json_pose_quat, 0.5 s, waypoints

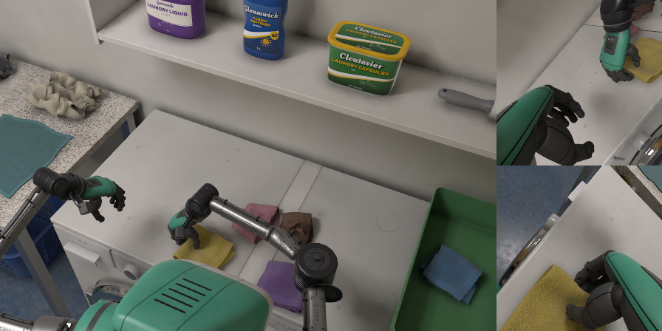R 494 182 870, -4 -24 -97, 20 95 -24, 24, tips 14 25 125, 21 64 126, 4 65 125, -12 65 121, -27 70 110. L 450 376 1006, 1 -1 -100, -87 50 -1, 38, tips 15 -20 125, 21 -73 125, 4 -73 125, -13 -73 122, -27 -75 110. Base. Camera -271 -184 2066, 67 17 -72, 25 -97 0
{"right": {"position": [0.494, 0.182, 0.870], "rotation": [0.010, -0.104, -0.987, 0.121], "gripper": 0.024, "thumb": [0.014, 0.025, 0.125], "index": [0.021, 0.064, 0.126], "middle": [0.004, 0.065, 0.125], "ring": [-0.012, 0.065, 0.121], "little": [-0.027, 0.070, 0.110]}, "left": {"position": [0.450, 0.376, 1.006], "rotation": [0.003, -0.502, 0.865, -0.004], "gripper": 0.038, "thumb": [0.015, -0.020, 0.125], "index": [0.021, -0.073, 0.125], "middle": [0.004, -0.073, 0.125], "ring": [-0.013, -0.073, 0.122], "little": [-0.027, -0.075, 0.110]}, "base": [0.000, 0.000, 0.000]}

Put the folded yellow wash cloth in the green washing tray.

{"right": {"position": [0.493, 0.177, 0.868], "rotation": [0.010, -0.105, -0.987, 0.121], "gripper": 0.000, "thumb": [0.015, 0.035, 0.124], "index": [0.021, 0.052, 0.125], "middle": [0.004, 0.054, 0.125], "ring": [-0.012, 0.056, 0.122], "little": [-0.027, 0.058, 0.110]}, "left": {"position": [0.450, 0.377, 1.006], "thumb": [0.015, -0.020, 0.124], "middle": [0.004, -0.074, 0.126], "little": [-0.027, -0.076, 0.110]}}
